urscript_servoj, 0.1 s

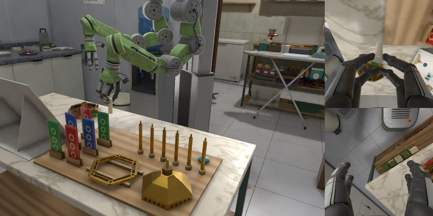R joints 13 -27 92 51 111 158 8, 451 -284 1001, 0 0 -100, 0 100 0, 126, tips 18 -74 147, 18 74 147, -18 74 147, -18 -74 147. L joints 13 -20 64 75 136 146 -31, 478 229 952, 15 -20 -97, 82 57 0, 13, tips 18 14 145, 18 -15 146, -18 -5 142, -18 6 142. Torso joints 751. Base. Camera 716 1288 1315, -41 -84 -35, -90 43 3
servoj([0.2302, -0.4759, 1.6112, 0.8973, 1.9388, 2.7598, 0.1383]) # right
rq_move(0) # right
set_thumb([0.018, -0.074, 0.147]) # right
set_index([0.018, 0.074, 0.147]) # right
set_middle([-0.018, 0.074, 0.147]) # right
set_ring([-0.018, -0.074, 0.147]) # right
servoj([0.2257, -0.3534, 1.1136, 1.3053, 2.3677, 2.5539, -0.5404]) # left
rq_move(228) # left
set_thumb([0.018, 0.014, 0.145]) # left
set_index([0.018, -0.015, 0.146]) # left
set_middle([-0.018, -0.005, 0.142]) # left
set_ring([-0.018, 0.006, 0.142]) # left
set_torso([0.751])
set_base([0.000, 0.000, 0.0000])

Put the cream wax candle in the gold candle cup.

servoj([0.2312, -0.4761, 1.6112, 0.8975, 1.9398, 2.7600, 0.1377]) # right
servoj([0.0922, -0.2744, 1.0759, 1.2926, 2.3603, 2.5537, -0.4113]) # left
rq_move(255) # left
set_thumb([0.018, -0.005, 0.137]) # left
set_index([0.018, 0.012, 0.132]) # left
set_middle([-0.018, 0.012, 0.132]) # left
set_ring([-0.018, -0.011, 0.133]) # left
set_base([0.000, 0.000, -0.0001])
